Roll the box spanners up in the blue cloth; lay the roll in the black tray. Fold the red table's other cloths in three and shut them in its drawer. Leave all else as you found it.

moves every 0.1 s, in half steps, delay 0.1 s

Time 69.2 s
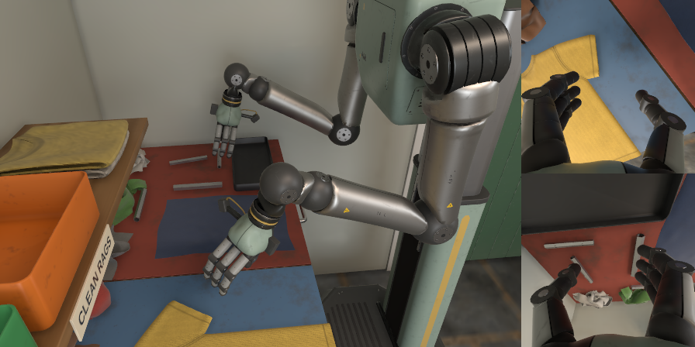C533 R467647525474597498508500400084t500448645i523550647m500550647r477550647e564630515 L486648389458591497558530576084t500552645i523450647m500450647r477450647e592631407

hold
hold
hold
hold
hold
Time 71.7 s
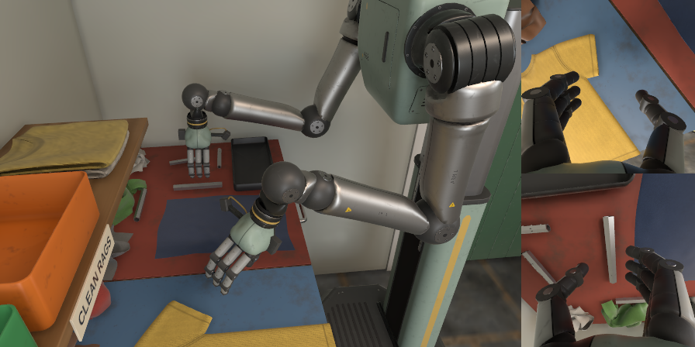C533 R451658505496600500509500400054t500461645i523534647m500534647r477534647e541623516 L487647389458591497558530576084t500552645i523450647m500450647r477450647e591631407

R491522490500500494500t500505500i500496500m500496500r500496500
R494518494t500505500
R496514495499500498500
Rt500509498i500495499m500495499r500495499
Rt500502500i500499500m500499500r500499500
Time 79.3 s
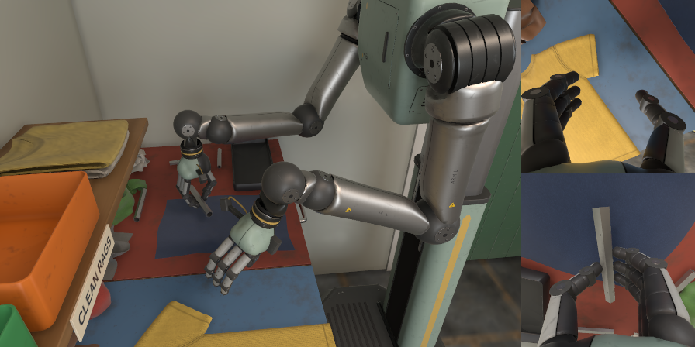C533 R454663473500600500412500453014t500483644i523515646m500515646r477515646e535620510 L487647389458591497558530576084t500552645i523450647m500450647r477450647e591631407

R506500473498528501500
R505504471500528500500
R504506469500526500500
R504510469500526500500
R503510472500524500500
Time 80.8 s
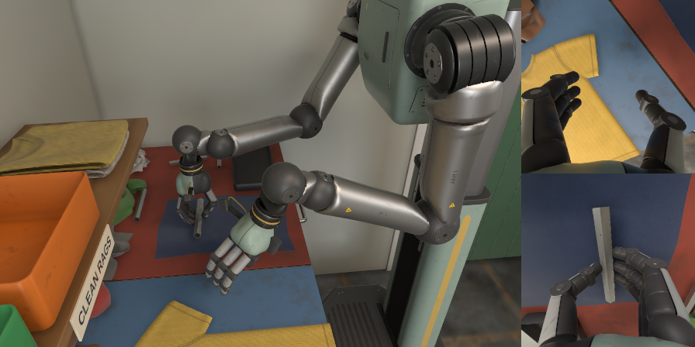C533 R455667460500600500400500493014t500483644i523515646m500515646r477515646e533617502 L487647389458591497558530576084t500552645i523450647m500450647r477450647e591631407

R503506501
R503506501
R503506501
R503506501
R501506502
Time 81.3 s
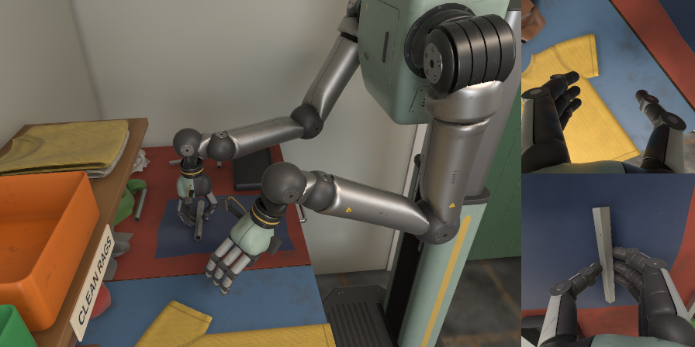C533 R455669460500600500400500493014t500483644i523515646m500515646r477515646e533617502 L487647389458591497558530576084t500552645i523450647m500450647r477450647e591631407

R501506502
R501506502
R503506501
R503498501
hold
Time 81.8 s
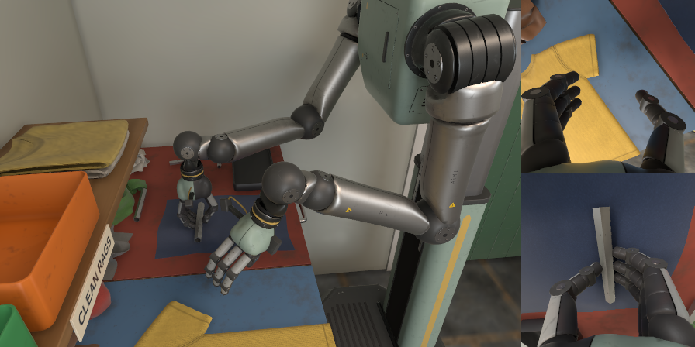C533 R455671460500600500400500493014t500483644i523515646m500515646r477515646e534617501 L487647389458591497558530576084t500552645i523450647m500450647r477450647e591631407

R501498502
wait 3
Rt500512496m500492497
Rt500506498i500497499m500496499r500496499
Rt500500499i500501500m500501500r500501500
Rt500499500
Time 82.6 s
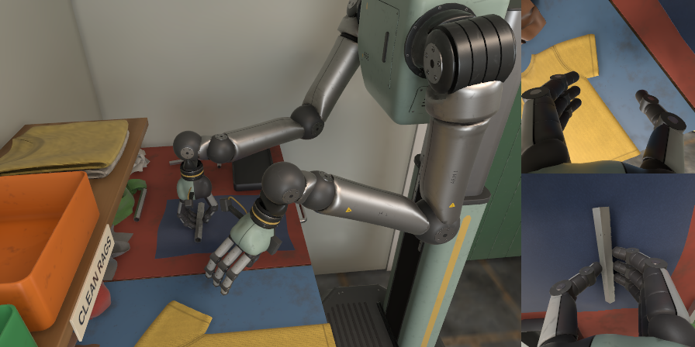C533 R455671460500600500400500493015t500482644i523515646m500515647r477515646e533617501 L487647389458591497558530576084t500552645i523450647m500450647r477450647e591631407

Ri500501500m500501500r500501500
Rt500499500i500501500m500501500r500501500
Rt500499500i500502500m500502500r500502500
Rt500498500
hold
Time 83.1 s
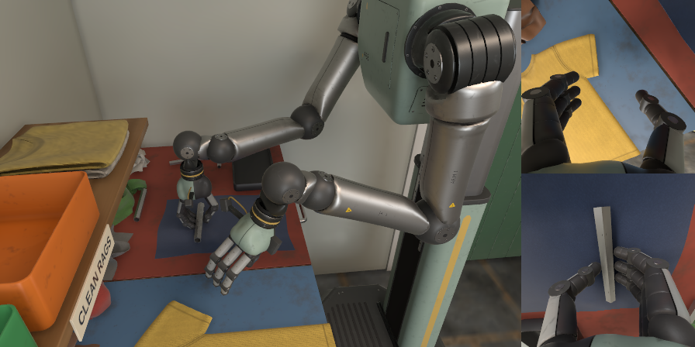C533 R455671460500600500400500493019t500480644i523518647m500518647r477518647e533617501 L487647389458591497558530576084t500552645i523450647m500450647r477450647e591631407

Ri500502500m500502500r500502500
R503498501t500501500i500501500m500501500r500501500
Rt500497500i500503500m500503500r500503500
Rm500503500r500503500
hold
hold
Ri500501500
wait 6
R501486504
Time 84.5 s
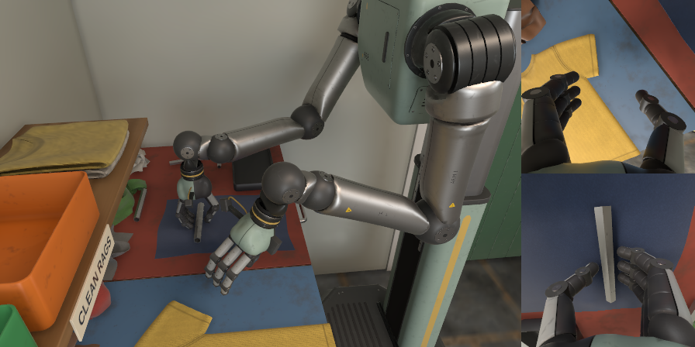C533 R455671460500600500400500493028t500476645i523522647m500522647r477522647e533617501 L487647389458591497558530576084t500552645i523450647m500450647r477450647e591631407

R500472506t500499500i500501500m500501500r500501500
R500466513500496500500
R500470519500492500500t500498500i500502500m500502500r500502500
R499474530500484500500
R497480537500476500500
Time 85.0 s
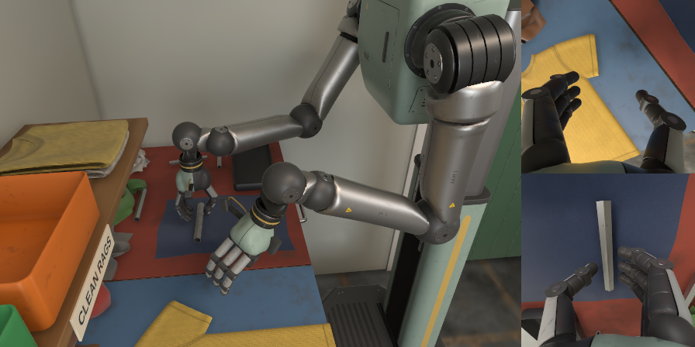C533 R455664463500600500401500488030t500475645i523523647m500523647r477523647e533618505 L487647389458591497558530576084t500552645i523450647m500450647r477450647e591631407

R497486543500472500500t500499500i500501500
R495488548500470500500t500499500i500501500m500501500r500501500
R495490548499470498500t500499500
R495492548500472500500
R493494549502472499500
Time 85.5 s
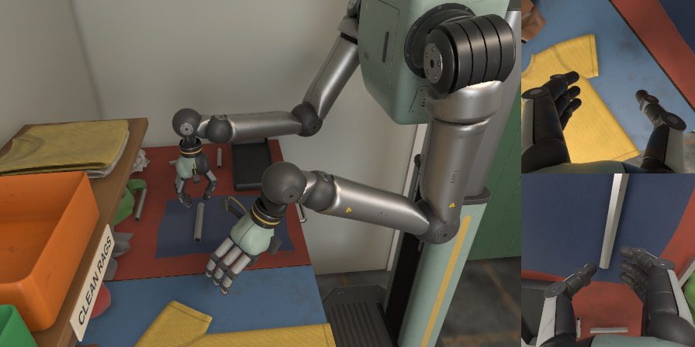C533 R453661473500600499406500465033t500474645i523525647m500524647r477524647e534619510 L487647389458591497558530576084t500552645i523450647m500450647r477450647e591631407

R491496549502472499500
R489496548500472500500
R490498547500472500500
R490498547500472500500
R489498548500472500500
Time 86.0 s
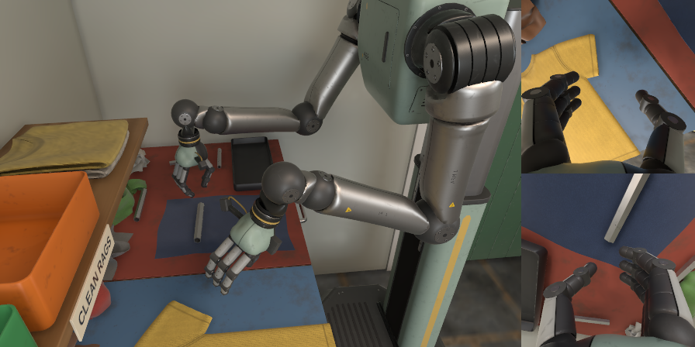C533 R450660486500600500419500441033t500474645i523525647m500525647r477525647e534620514 L487647389458591497558530576084t500552645i523450647m500450647r477450647e591631407

R489498548500472500500
R490498547501472502500t500499500i500501500m500501500r500501500
R490498547501472502500
R489498548500470500500
R489498548500472500500
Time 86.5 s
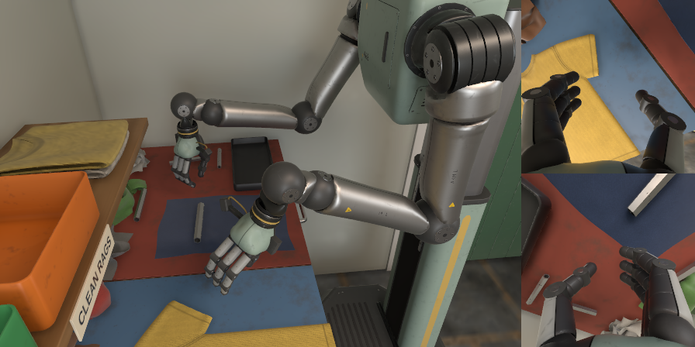C533 R447660499500600500438500422034t500473645i523525647m500525647r477525647e534620516 L487647389458591497558530576084t500552645i523450647m500450647r477450647e591631407

R489498548500472500500
R490498547500472500500
R490498547503472501500
R489498548503472501500
R489498548500472500500
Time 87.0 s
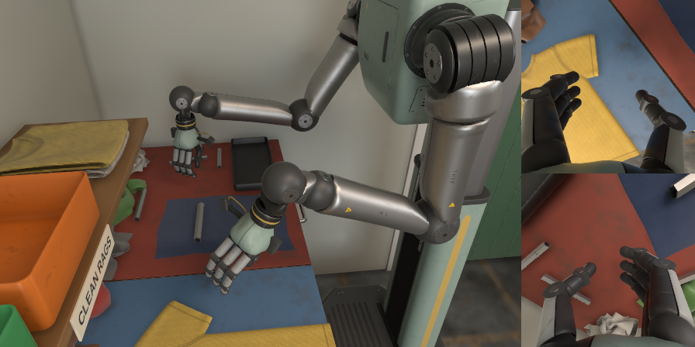C533 R444661512500600500461500408035t500473645i523526647m500526647r477526647e532619519 L487647389458591497558530576084t500552645i523450647m500450647r477450647e591631407

R490498547500472500500
R490498547500470500500
R489498548500472500500
R489498548500472500500
R490498546500472500500
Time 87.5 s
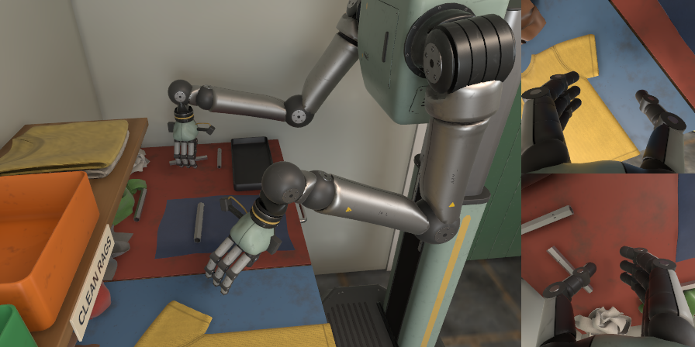C533 R440661527501600500490500401035t500473645i523526647m500526647r477526647e528617523 L487647389458591497558530576084t500552645i523450647m500450647r477450647e591631407

R490498546501472502500
R490498547501472502500
R490500546500472500500
R490502541500474500500
R493506536502476499500
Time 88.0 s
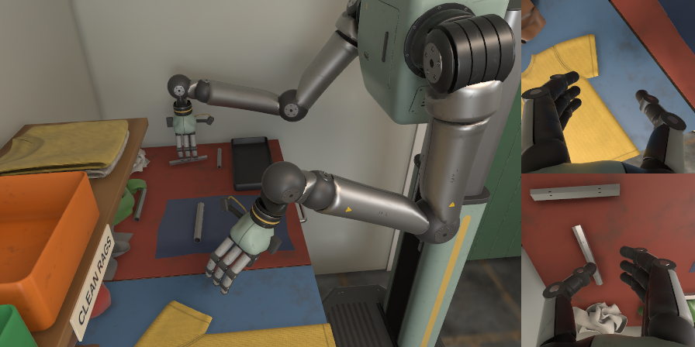C533 R437661538500600499514499401035t500473645i523526647m500526647r477526647e525614527 L487647389458591497558530576084t500552645i523450647m500450647r477450647e591631407

R495508529501484502500
R495510523501490502500
R500508513
hold
hold
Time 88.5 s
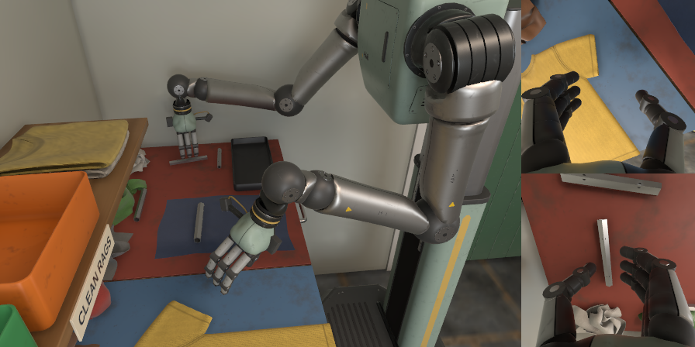C533 R435663545500600500528500404035t500473645i523526647m500526647r477526647e523612531 L487647389458591497558530576084t500552645i523450647m500450647r477450647e591631407

hold
hold
hold
R501498497
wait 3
R502504499
R500510500t500501500i500499500m500499500r500499500
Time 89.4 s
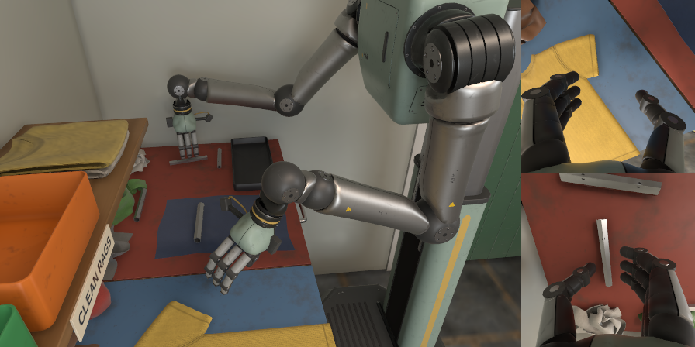C533 R435664545500600500528500404035t500473645i523526647m500526647r477526647e523613531 L487647389458591497558530576084t500552645i523450647m500450647r477450647e591631407

R500514500
R498514501i500498500m500498500r500498500
R498516501500498500500t500502500
R500516500t500506499i500497499m500496499r500496499
R500516500t500502500i500498500m500498500r500498500
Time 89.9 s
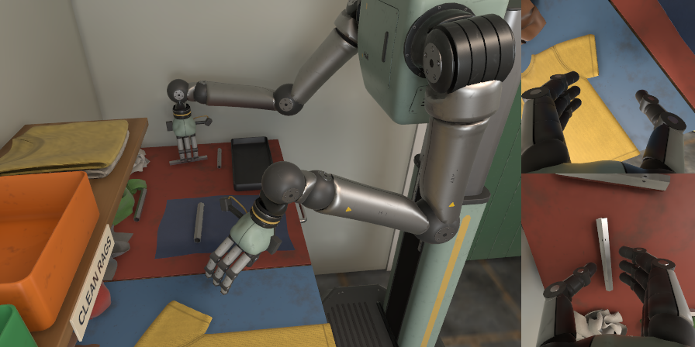C533 R434668545500600500528500404032t500474645i523524647m500524647r477524647e522612533 L487647389458591497558530576084t500552645i523450647m500450647r477450647e591631407

R500512500t500503499i500497499m500497499r500497499
R502508499t500500501i500499500m500499500r500499500
R502504499m500501500r500500501
R502502499m500501500r500501500
hold
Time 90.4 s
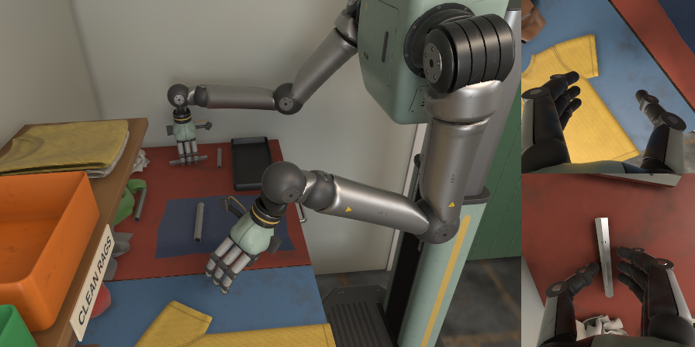C533 R434671545500600500528500404027t500477645i523522646m500521646r477521647e522612533 L487647389458591497558530576084t500552645i523450647m500450647r477450647e591631407

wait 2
Rt500504499i500497500m500497500r500497500
Rt500503499i500499500m500499500r500499500
Rt500508498i500497500m500497500r500497500
Rt500502500
Rt500502500i500499500m500499500r500499500
Rt500507498i500496499m500496499r500496499
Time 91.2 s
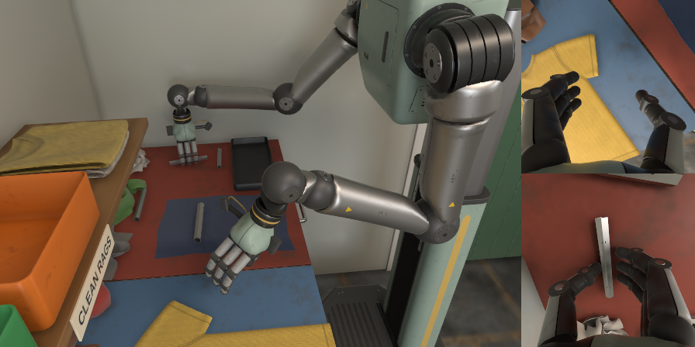C533 R434672545500600500528500404020t500481644i523519646m500519646r477519646e522612533 L487647389458591497558530576084t500552645i523450647m500450647r477450647e591631407

Rt500502500i500498500m500498500r500498500
Rt500502501i500496501m500496501r500496501
Ri500497501m500497501r500497501
Rt500501500i500499500m500499500r500499500
Rt500508497i500496498m500496498r500496498
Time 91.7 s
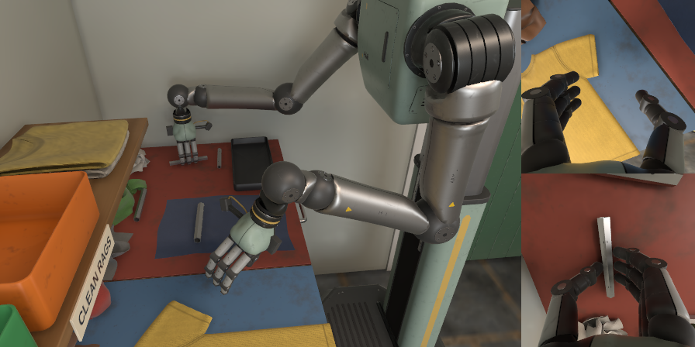C533 R434672545500600500528500404014t500484645i523515647m500516647r477516647e522612533 L487647389458591497558530576084t500552645i523450647m500450647r477450647e591631407

Rt500509497m500496498
Rt500505498i500498499m500498499r500498499
Rt500503499r500499500
hold
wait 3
R504486494500504500500
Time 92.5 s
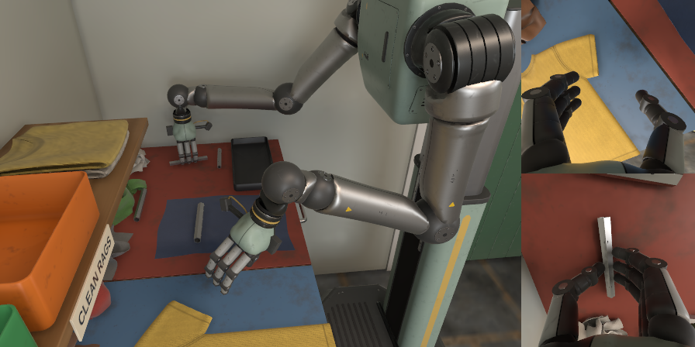C533 R434671545500600500528500404010t500486644i523515646m500515646r477515646e522612533 L487647389458591497558530576084t500552645i523450647m500450647r477450647e591631407

R507472489500506500500
R510466484500510500500t500503499
R512468479500516500500t500503499i500499500m500499500r500499500
R514474472500522500500t500497502i500501501m500501501r500500501
R510486480t500499502i500498501m500498501r500497501
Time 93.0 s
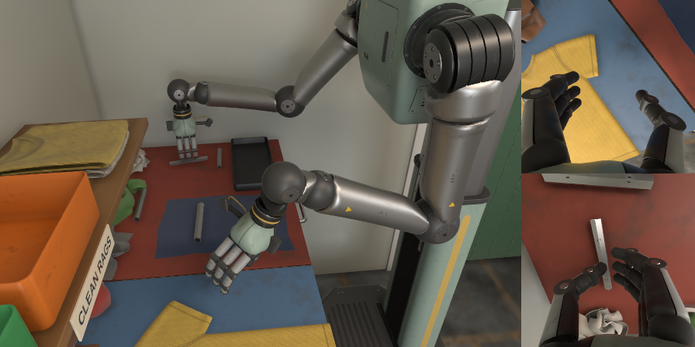C533 R435666542500600500520500402006t500489643i523513645m500513645r477514646e524613530 L487647389458591497558530576084t500552645i523450647m500450647r477450647e591631407

R505496490500504500500i500497501m500497501r500496501
Rt500499500i500501500m500501500r500499499
Rt500506498i500497499m500497499r500496499
Rt500498500i500501500m500501500r500501500
R501498502500498500500
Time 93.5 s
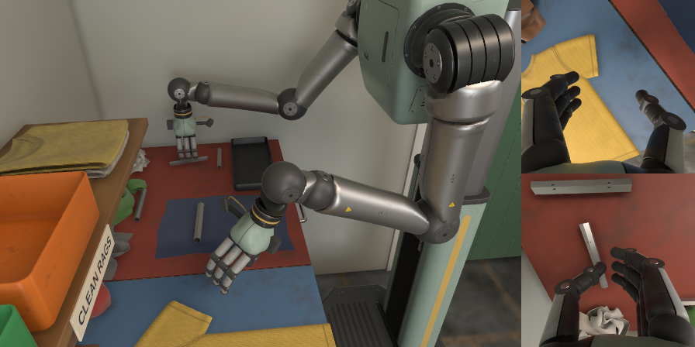C533 R436664539500600500514500401005t500489644i523512646m500512646r477510646e525614528 L487647389458591497558530576084t500552645i523450647m500450647r477450647e591631407

R501500504498496501500t500494501i500503500m500503500r500504500
R500500506498496501500m500502500
R498502507497494499500i500502500m500502500r500503500
R497502509496492499500t500496500i500503500m500503500r500504500
R499500509496492499500t500497500
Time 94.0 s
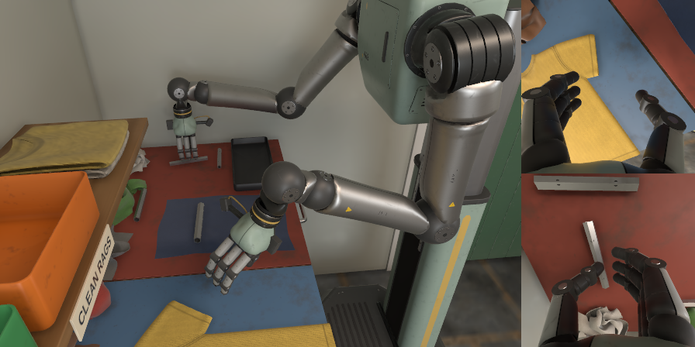C533 R436665541501600498518498402012t500484645i523514646m500514646r477514646e524614529 L487647389458591497558530576084t500552645i523450647m500450647r477450647e591631407

R499500509496492499500t500496500i500504500m500504500r500504500
R499502509496492499500m500502500r500502500
R498506507497492499500t500495500i500505500m500505500r500504500
R498508507497494499500t500497500i500502500m500502500r500502500
R498512507498496501500t500496500i500504500m500504500r500504500
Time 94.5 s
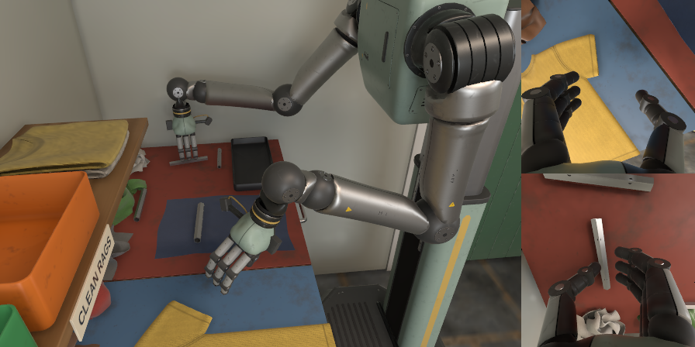C533 R434666543502600494526494404022t500479645i523519646m500519646r477519646e521612530 L487647389458591497558530576084t500552645i523450647m500450647r477450647e591631407

R500518506498496501500t500498500i500502500
R503522503t500497500i500503500m500503500r500503500
R503518501
hold
R502500499
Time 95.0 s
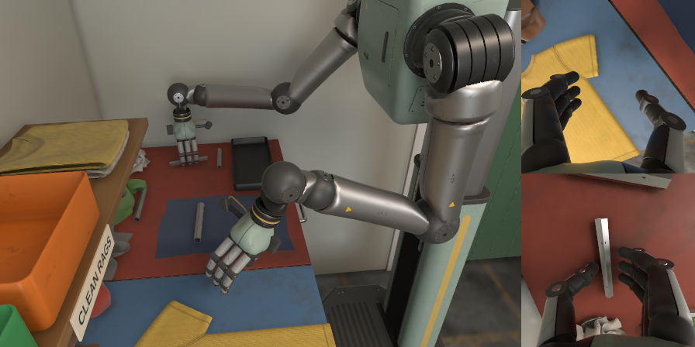C533 R434671544502600493528493404029t500476645i523523646m500523646r477522646e521611532 L487647389458591497558530576084t500552645i523450647m500450647r477450647e591631407

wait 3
R502500499
Rt500502500i500498500m500498500r500498500
Rt500505500i500496500m500496500r500495500
Rm500496500
Rt500505500i500496500m500496500r500495500
Rt500505500i500496500m500496500r500495500
Rt500505500i500496500m500496500r500495500
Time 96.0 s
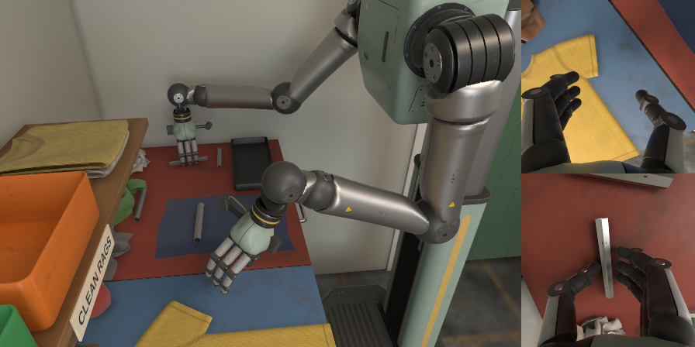C533 R434672544502600493528493404022t500479645i523519646m500519646r477518646e521611532 L487647389458591497558530576084t500552645i523450647m500450647r477450647e591631407

Rt500505500i500496500m500496500r500495500
Rt500505500i500496500m500496500r500495500
Rt500499500i500496500m500496500r500495500
R503500497t500499500i500496500m500496500r500500499
Ri500496500m500495500r500501499
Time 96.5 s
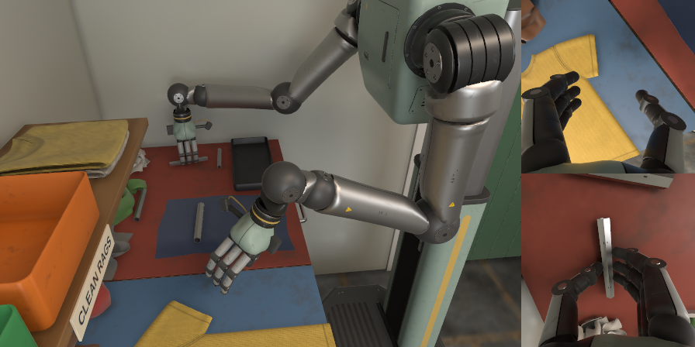C533 R434671544502600493528493404013t500483645i523514646m500514646r477513647e521611532 L487647389458591497558530576084t500552645i523450647m500450647r477450647e591631407

R502502499i500495500m500495500
Rt500504499i500499500m500499500r500498500
Rt500507498i500499499m500498499r500496500
R503500501
Ri500498499r500497499
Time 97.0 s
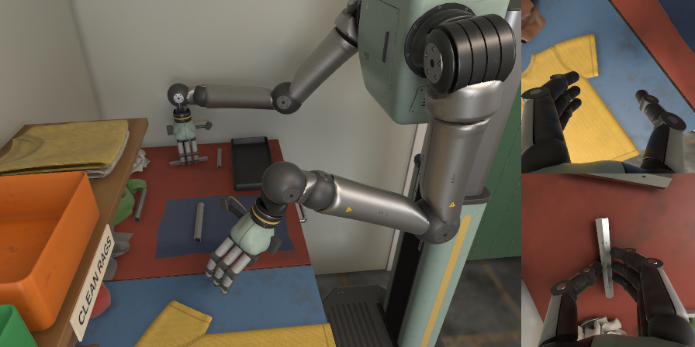C533 R434671544502600493528493404011t500483645i523512647m500512647r477512647e521611532 L487647389458591497558530576084t500552645i523450647m500450647r477450647e591631407

R502500499i500497499
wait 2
Rt500503499i500498499m500498499r500498499
Rt500501500i500499500m500499500r500499500
Rt500499500i500501500m500501500r500501500
hold
Rt500499500i500502500m500501500r500501500
Rt500498500m500502500r500502500
Rt500497500i500502500m500503500r500503500
Ri500502500r500502500
Rt500496500m500501500
hold
Rt500495501i500502500m500502500r500502500
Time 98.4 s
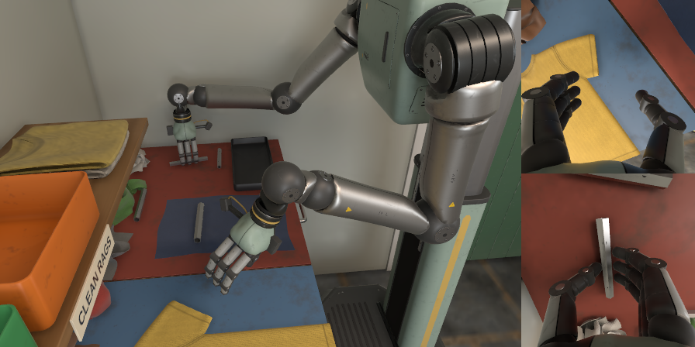C533 R434672544502600493528493404017t500480644i523516647m500515647r477515647e521611532 L487647389458591497558530576084t500552645i523450647m500450647r477450647e591631407

Rt500493501i500504500m500505500r500505500
Rt500493501i500504500
hold
Rt500495501
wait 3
R503502501
R503504501
R502506499t500497501
R502508499t500498501
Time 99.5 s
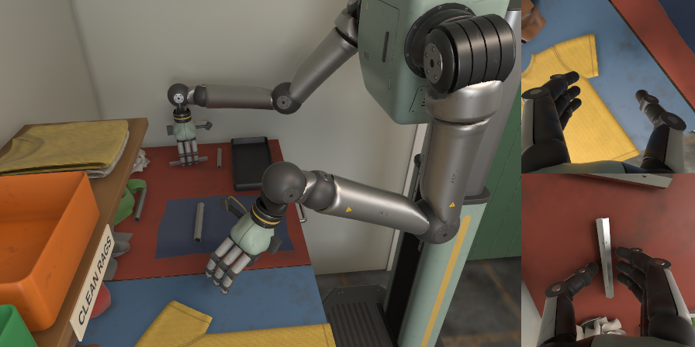C533 R434672544502600494528493404027t500476645i523520647m500520647r477520647e521611532 L487647389458591497558530576084t500552645i523450647m500450647r477450647e591631407

R502510499
R502500499500500500500
R502498499
hold
Rt500498501
